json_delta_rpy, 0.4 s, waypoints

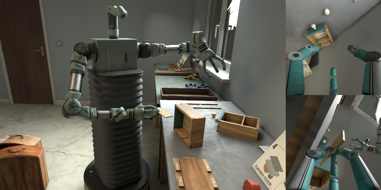R 339 159 881, 26 97 0, 1 0 100, 1, tips 0 -10 146, 5 5 144, -5 5 145. L 470 497 1130, 48 31 -82, -64 76 -8, 85, tips 0 51 147, 43 -25 147, -44 -26 146. Base. Camera 1309 -467 1365, -84 45 -31, 47 88 1

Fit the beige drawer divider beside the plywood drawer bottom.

{"right": {"position": {"x": 52.3, "y": -50.6, "z": 30.0}, "rotation": {"roll": 5.1, "pitch": 23.3, "yaw": -5.4}, "grip": 0.19, "thumb": {"thumb_x": 0.0, "thumb_y": 25.6, "thumb_z": -16.7}, "index": {"index_x": -26.1, "index_y": -17.9, "index_z": -24.0}, "middle": {"middle_x": 26.5, "middle_y": -17.8, "middle_z": -24.4}}, "left": {"position": {"x": 0.2, "y": -0.3, "z": 0.2}, "rotation": {"roll": -0.1, "pitch": 0.3, "yaw": -0.5}, "thumb": {"thumb_x": 0.0, "thumb_y": 0.0, "thumb_z": 0.1}, "index": {"index_x": -0.1, "index_y": 0.4, "index_z": -0.1}, "middle": {"middle_x": -0.2, "middle_y": 0.3, "middle_z": 0.0}}, "base": {"forward": -0.1, "left": 0.0, "turn_left": 0.0}}
